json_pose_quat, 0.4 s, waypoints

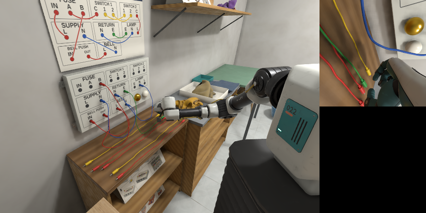R 363 -629 848, -35 -49 -80, 79 -61 3, 10, tips 17 29 107, 17 65 108, 6 43 74, -10 40 66, -21 39 60. Base. Camera 423 307 1404, -4 -88 -47, -100 4 0
{"arm": {"position": [0.363, -0.629, 0.848], "rotation": [0.152, 0.852, 0.414, -0.281], "gripper": 0.010, "thumb": [0.017, 0.029, 0.107], "index": [0.017, 0.065, 0.108], "middle": [0.006, 0.043, 0.074], "ring": [-0.010, 0.040, 0.066], "little": [-0.021, 0.039, 0.060]}, "base": [0.000, 0.000, 0.000]}

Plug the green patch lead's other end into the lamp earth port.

{"arm": {"position": [0.375, -0.639, 0.850], "rotation": [0.155, 0.854, 0.412, -0.277], "thumb": [0.018, 0.030, 0.107], "index": [0.017, 0.064, 0.108]}}
